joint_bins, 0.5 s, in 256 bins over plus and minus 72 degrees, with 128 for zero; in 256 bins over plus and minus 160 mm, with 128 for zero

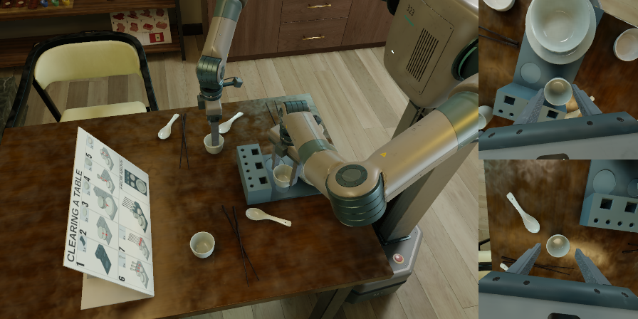R joints 88 29 -115 88 -91 63 -115, 646 -175 95, 0 0 -100, 10 100 0, 88. L joints 78 22 -107 115 70 -76 -58, 466 47 85, 0 0 -100, -42 91 0, 70. Torso joints 797. Base. Camera 809 712 1039, -18 -61 -77, -97 26 2

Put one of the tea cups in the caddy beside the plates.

128 128 128 127 128 128 128 176 128 128 128 128 128 128 128 117 128 128 128 128
